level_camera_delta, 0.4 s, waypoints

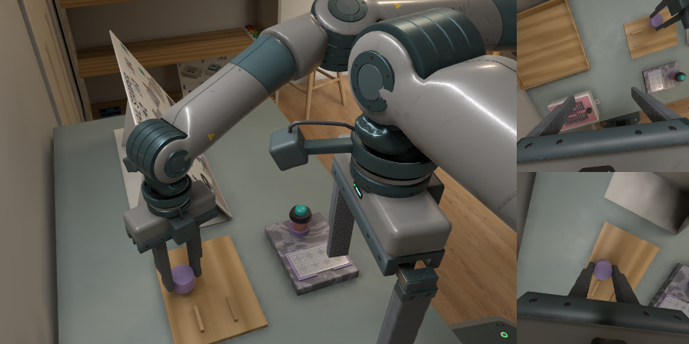R -128 611 483, 0 100 1, 81 0 59, 40. L 106 397 287, 0 100 0, -19 0 98, 128. Camera 658, 0 63 78, 100 0 0

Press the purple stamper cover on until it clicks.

R549425532500500500497 L500500500
